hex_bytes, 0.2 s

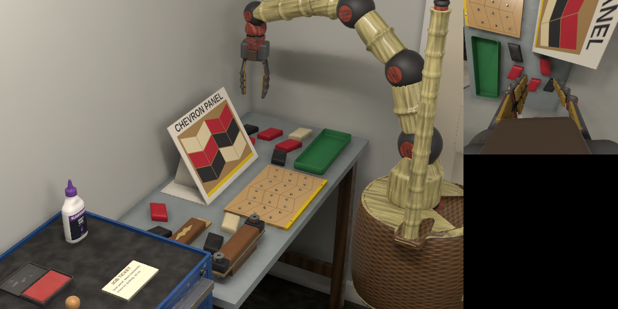R 76 1037 2325, -1 100 1, -97 -1 25, 60. Camera 1268, 0 49 87, 100 0 0

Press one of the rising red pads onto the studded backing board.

8057FE89D8008008008C2
